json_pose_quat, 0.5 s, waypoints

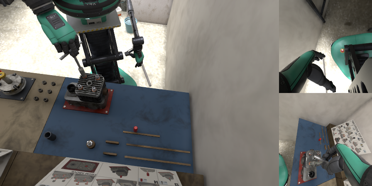R 374 -110 1114, -9 -9 -99, 86 50 -12, 2, tips 14 37 124, 24 52 126, 6 55 125, -10 42 57, -22 41 52. L 73 212 636, -60 -27 -76, -63 -43 65, 96, tips 15 12 123, 21 -106 124, 4 -106 125, -13 -107 122, -28 -104 102. Base. Camera 811 -29 1522, -44 20 -87, 31 95 6
{"right": {"position": [0.374, -0.110, 1.114], "rotation": [0.015, -0.497, -0.866, 0.060], "gripper": 0.002, "thumb": [0.014, 0.037, 0.124], "index": [0.024, 0.052, 0.126], "middle": [0.006, 0.055, 0.125], "ring": [-0.010, 0.042, 0.057], "little": [-0.022, 0.041, 0.052]}, "left": {"position": [0.073, 0.212, 0.636], "rotation": [0.279, 0.821, -0.453, -0.209], "gripper": 0.096, "thumb": [0.015, 0.012, 0.123], "index": [0.021, -0.106, 0.124], "middle": [0.004, -0.106, 0.125], "ring": [-0.013, -0.107, 0.122], "little": [-0.028, -0.104, 0.102]}, "base": [0.000, 0.000, 0.000]}

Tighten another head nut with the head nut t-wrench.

{"right": {"position": [0.373, -0.110, 1.108], "gripper": 0.000, "thumb": [0.014, 0.044, 0.122], "index": [0.023, 0.051, 0.125], "middle": [0.006, 0.051, 0.124], "little": [-0.022, 0.041, 0.053]}}
